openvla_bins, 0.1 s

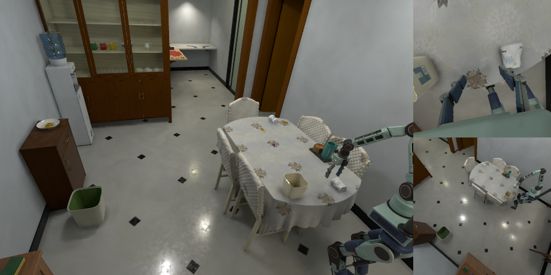R 965 287 1673, -8 84 54, 96 -8 26, 93. Base. Camera 2031, 6 -83 -55

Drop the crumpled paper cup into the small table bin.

149 129 132 129 130 129 189 128 128 128
